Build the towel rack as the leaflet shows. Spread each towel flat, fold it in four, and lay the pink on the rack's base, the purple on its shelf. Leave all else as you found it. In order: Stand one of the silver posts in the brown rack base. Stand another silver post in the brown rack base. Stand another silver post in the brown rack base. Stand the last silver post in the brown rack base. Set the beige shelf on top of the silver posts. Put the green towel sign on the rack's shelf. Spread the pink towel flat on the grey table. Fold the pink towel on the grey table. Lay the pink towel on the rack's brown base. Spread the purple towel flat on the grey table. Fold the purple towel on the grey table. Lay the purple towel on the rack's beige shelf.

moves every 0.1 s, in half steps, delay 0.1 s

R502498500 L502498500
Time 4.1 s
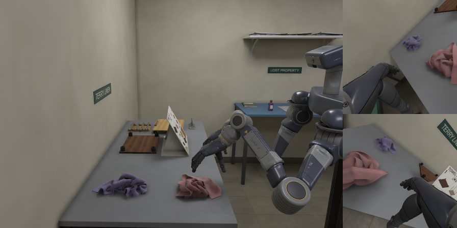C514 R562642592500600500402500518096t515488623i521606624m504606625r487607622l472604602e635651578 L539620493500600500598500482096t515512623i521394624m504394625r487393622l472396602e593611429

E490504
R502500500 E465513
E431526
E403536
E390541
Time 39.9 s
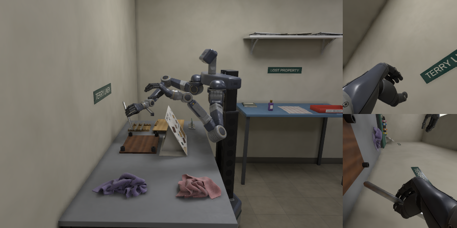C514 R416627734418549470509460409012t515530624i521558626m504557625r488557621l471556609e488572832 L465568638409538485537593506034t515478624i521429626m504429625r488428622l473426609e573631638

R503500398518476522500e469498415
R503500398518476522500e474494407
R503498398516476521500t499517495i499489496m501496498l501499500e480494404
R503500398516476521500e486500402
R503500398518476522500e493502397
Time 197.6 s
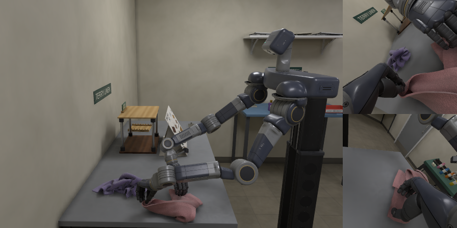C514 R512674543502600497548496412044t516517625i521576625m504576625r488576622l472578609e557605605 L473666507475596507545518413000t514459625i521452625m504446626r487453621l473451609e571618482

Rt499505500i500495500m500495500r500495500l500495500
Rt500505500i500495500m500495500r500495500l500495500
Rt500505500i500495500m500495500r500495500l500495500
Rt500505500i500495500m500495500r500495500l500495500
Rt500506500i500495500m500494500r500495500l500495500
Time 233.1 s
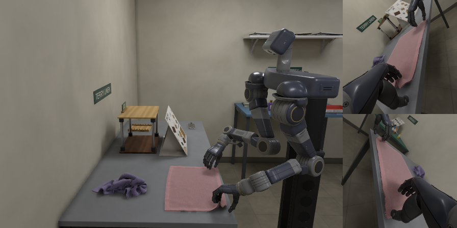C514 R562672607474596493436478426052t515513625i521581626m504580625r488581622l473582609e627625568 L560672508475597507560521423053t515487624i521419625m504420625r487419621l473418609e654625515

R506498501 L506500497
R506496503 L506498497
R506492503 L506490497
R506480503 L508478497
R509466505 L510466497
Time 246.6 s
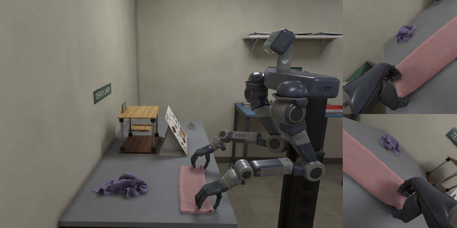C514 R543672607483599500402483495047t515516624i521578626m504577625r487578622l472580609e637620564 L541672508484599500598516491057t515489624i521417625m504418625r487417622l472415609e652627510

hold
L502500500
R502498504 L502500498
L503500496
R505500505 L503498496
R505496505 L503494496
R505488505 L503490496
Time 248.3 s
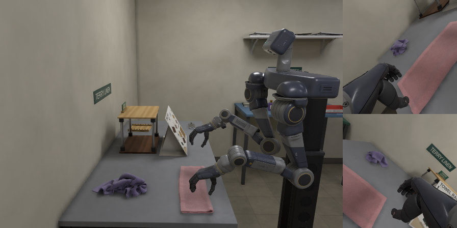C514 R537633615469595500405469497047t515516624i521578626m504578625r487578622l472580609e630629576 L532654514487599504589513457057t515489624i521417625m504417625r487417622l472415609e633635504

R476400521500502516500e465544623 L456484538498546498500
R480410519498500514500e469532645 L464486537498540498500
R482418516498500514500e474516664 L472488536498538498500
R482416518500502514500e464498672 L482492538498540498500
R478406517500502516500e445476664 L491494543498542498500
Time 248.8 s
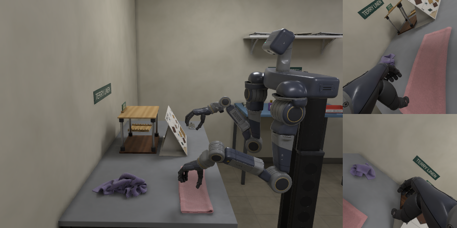C514 R531608620457590500410457498047t515516624i521578626m504578625r487578622l472580609e620636618 L523651524491599505565510425057t515489624i521417625m504417625r487417622l472415609e610636501

R474398517498502518500e433456647 L500498550498544496500
R472394519498502518500e431442627 L509500557498546496500
R472392521500502518500e430432605 L515502559498548496500
R474392521500502518500e434430585 L515502559498548498500
R476394519498502518500e438430568 L515502557498546498500
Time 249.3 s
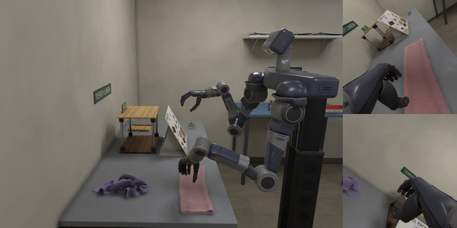C514 R523581625444583501417444499047t515516624i521578626m504578625r487578622l472580609e605623647 L525652538497600505530506405057t515489624i521417625m504417625r487417622l472415609e600635500

R476394517498502518500e442430553 L515500555498544496500
R476398517500502518500e449432542 L511500541498534498500
R476404517500502518500e457438531 L509500527500522498500
R483424512500500514500 L508500513500512498500
R491448507501500510500
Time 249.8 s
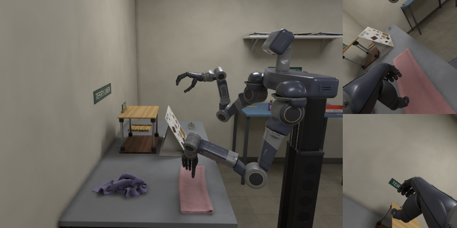C514 R515553630432573501427432501047t515516624i521578626m504578625r487578622l472580609e589604662 L527652550501600503498503400057t515489624i521417625m504417625r487417622l472415609e590632501

R496472502
hold
hold
hold
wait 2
R503498496
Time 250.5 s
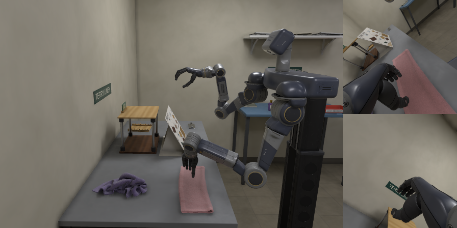C514 R514549631429571501429429501047t515516624i521578626m504578625r487578622l472580609e586599664 L527652550500600503497503400057t515489624i521417625m504417625r487417622l472415609e589632501

hold
hold
hold
Le497498488
Le493496473
Le490494465
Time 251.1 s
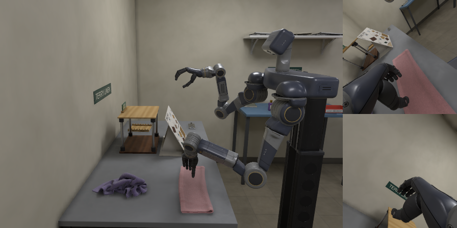C514 R514549631429571501429429501047t515516624i521578626m504578625r487578622l472580609e586599664 L527652550500600503497503400057t515489624i521417625m504417625r487417622l472415609e589631500

Le489492461
Le487490459
Le487488459
L502498498e485486458
Le483482456
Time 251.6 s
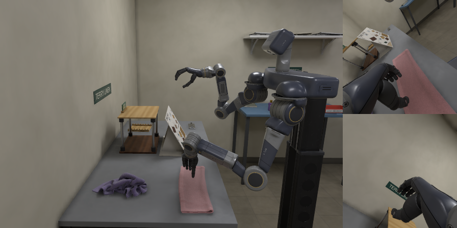C514 R514549631429571501429429501047t515516624i521578626m504578625r487578622l472580609e586599664 L527652550500600503497503400057t515489624i521417625m504417625r487417622l472415609e585628487

Le482478454
Le480474454
L502500500502500500500e478472452
Le476466453
L502498498e474462453
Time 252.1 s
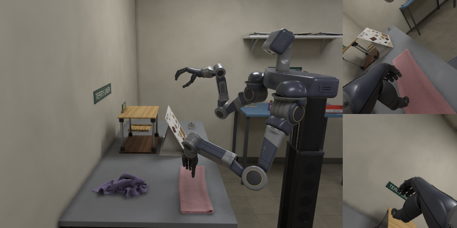C514 R514549631429571501429429501047t515516624i521578626m504578625r487578622l472580609e586599663 L527652550500600504497504400057t515489624i521417625m504417625r487417622l472415609e580621474

Le472456455
Le471452457
Le469448461
Le479464474
hold
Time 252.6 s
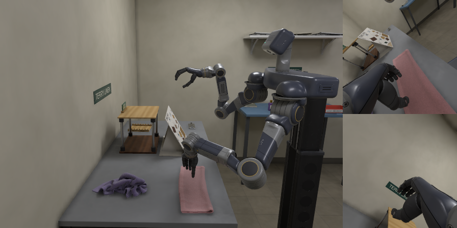C514 R514549631429571501429429501047t515516624i521578626m504578625r487578622l472580609e586599663 L527652550500600504498504400057t515489624i521417625m504417625r487417622l472415609e573609463

hold
hold
L504510503
L505522509
L508536517
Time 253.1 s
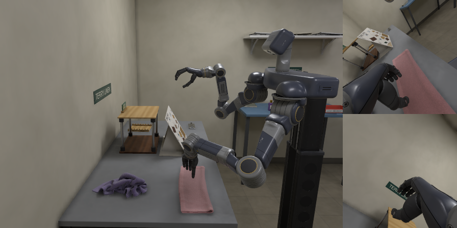C514 R514549631429571501429429501047t515516624i521578626m504578625r487578622l472580609e586599664 L528654551500600504498504400057t515489624i521417625m504417625r487417622l472415609e573610464

L511546523
L509552523e500514520
L509552521
L508546515
L505538507500500502500
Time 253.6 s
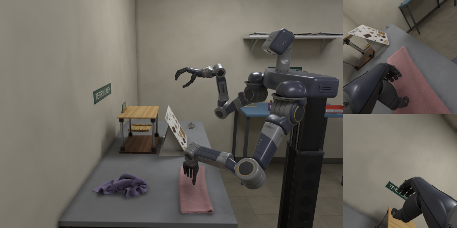C514 R514549631429571501429429501047t515516624i521578626m504578625r487578622l472580609e586599664 L530668557501600504497504400057t515489624i521417625m504417625r487417622l472415609e574614469

L502530502
L504524500
L502516498
L502508500
L502504500
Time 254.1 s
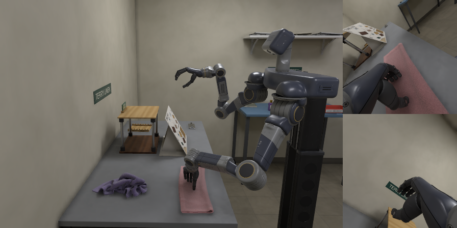C514 R514548631429571501429429501047t515516624i521578626m504578625r487578622l472580609e586599663 L530674557500600504497504400057t515489624i521417625m504417625r487417622l472415609e576616471

Lt500500501i500501500
Lm500499500
hold
Lt500495500i500505500m500504500r500504500l500504500
L502504498m500505500r500505500l500505500
L502506498i500505500r500505500l500504500
Lt500496500i500505500m500505500r500505500l500504500
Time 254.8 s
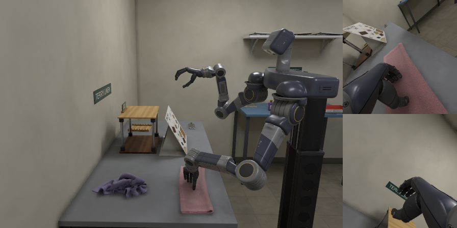C514 R514549631429571501429429501047t515516624i521578626m504578625r487578622l472580609e586599663 L530674557500600504497504400052t515488625i521421625m504422625r487421622l472420609e575616471

L502506498t500495500i500505500m500505500r500505500l500504500
Li500505500m500505500r500505500l500504500
L502508498t500495500i500505500m500505500r500505500l500505500
Lt500495500i500505500m500505500r500506500l500505500
Lt500494500i500505500m500505500r500506500l500505500
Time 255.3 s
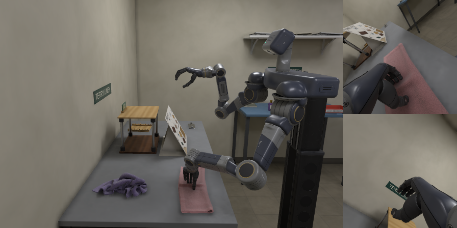C514 R514548631429571501429429501047t515516624i521578626m504578625r487578622l472580609e586599663 L530674557500600503497503400044t515487625i521427625m504428625r487428622l472426609e575616471

L504506498i500505500m500505500r500506500l500505500
Lt500494500i500505500m500505500r500506500l500505500
Lt500493500i500505500m500505500r500506500l500505500
Lt500493500i500505500m500505500r500506500l500505500
L502508500t501492500i500506500m500505500r500506500l500506500
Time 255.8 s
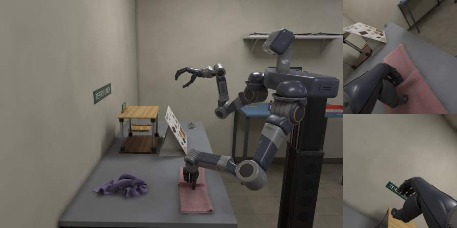C514 R514549631429571501429429501047t515516624i521578626m504578625r487578622l472580609e586599663 L530674557499600503497503400033t514483625i521435626m504436625r487438622l472434609e575616471

Lt501492500i500506500m500505500r500506500l500506500
Lt501491499i500506499m500505500r500506499l500506500
Lt501491499i500506499m500505500r500506499l500506500
L504506498t501492500i500506500m500505500r500506500l500506500
L504506498t500493500m500505500r500505500l500506500
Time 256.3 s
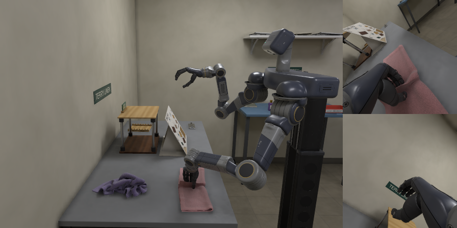C514 R514549631429571501429429501047t515516624i521578626m504578625r487578622l472580609e586599663 L529674557499600504497504400018t515476624i521443625m504443625r487447622l472444609e575616471

L504508498t500492500i500505500m500505500r500505500l500506500
Lt500496499i500506499m500505500
Li500507499m500505500
Li500506499m500506500
Lt501490499i500503499m500501499
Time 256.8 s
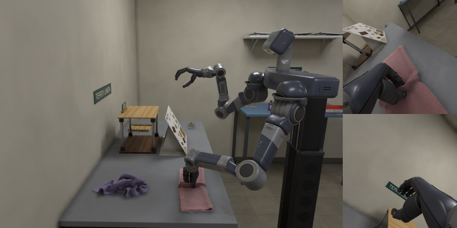C514 R514548631429571501429429501047t515516624i521578626m504578625r487578622l472580609e586599663 L530674558499600504497504400010t514474625i521449626m504449626r487452622l472450610e576616471

Lt502482497i499505498m501502498l500501500
Lt503474493i499508496m501505497
Lt503474492i499510496
Lm500507497
Lt503475492
hold
Li498510496m501507497
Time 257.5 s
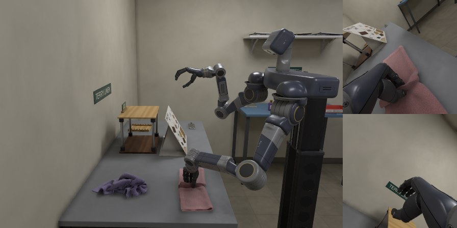C514 R514548631429571501429429501047t515516624i521578626m504578625r487578622l472580609e586599663 L530674557499600504497504400005t514470625i520451625m503450626r487452622l472451610e576616471

hold
Lt503475492
hold
Li501511495
L502506496
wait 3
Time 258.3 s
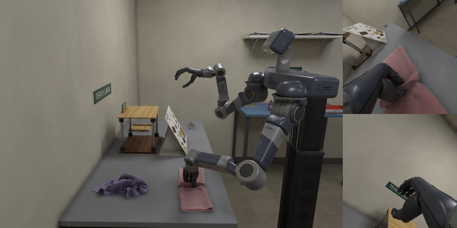C514 R514549631429571501429429501047t515516624i521578626m504578625r487578622l472580609e586599663 L529674557499600504497504400004t515469625i523450625m504450626r487452622l472451610e576616471

L504496498
L504492498
L503480496500500498500
L503466496
L502452498
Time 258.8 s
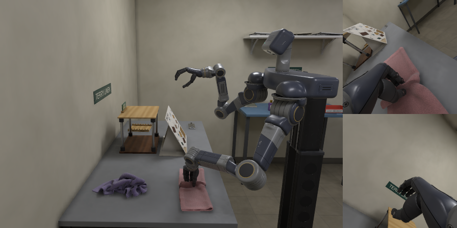C514 R514549631429571501429429501047t515516624i521578626m504578625r487578622l472580609e586599664 L530671557500600503497504400003t515469625i523451625m504450626r487452622l472451610e575616471

L502442500500502500500
L502432500e476472489
L502422500
L502416498
L502416498
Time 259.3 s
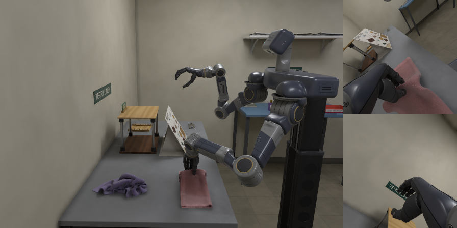C514 R514549631429571501429429501047t515516624i521578626m504578625r487578622l472580609e586599663 L530653557500600503497503400003t515469625i523451625m504450626r487452622l472451610e571610467

L502414500
L502414498e471462493
L501418492502496500500e478462487
L500420482506492499500e492472481
L498422468510488499500e507482473
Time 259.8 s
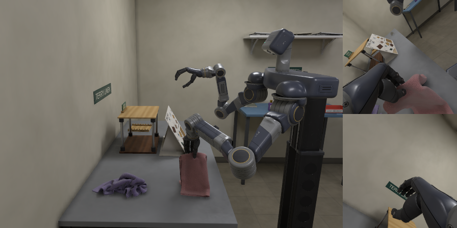C514 R514549631429571501429429501047t515516624i521578626m504578625r487578622l472580609e586599664 L529627555500600506500506400003t515469625i523450625m504450626r487452622l472451610e565600463

L497426458512484499500
L496432452514482500500
L496438448514482500500
L495450440514484498500
L492462434512486499500e538502467
